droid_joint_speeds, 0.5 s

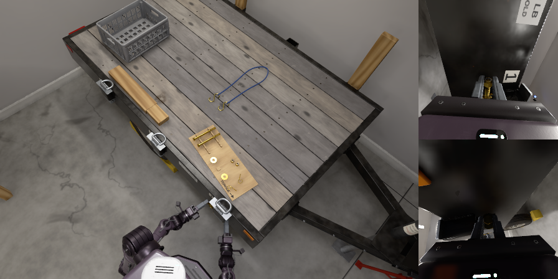R joints -13 -2 -19 87 -26 5 83, 475 83 636, 70 71 -10, -13 -1 -99, 18. L joints -24 -1 15 88 -28 34 81, 474 244 634, 97 -17 16, -16 -1 99, 18. Torso joints 555. Base. Camera 116 -71 2246, 35 33 -88, 73 -68 4

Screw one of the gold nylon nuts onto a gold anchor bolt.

[0.01, -0.08, 0.09, 0.25, -0.13, -0.77, 0.58, 1.00, 0.65, 0.35, -0.47, -1.20, -0.01, 1.54, -0.38, 1.00, 0.000, 0.000, 0.000, 0.000]
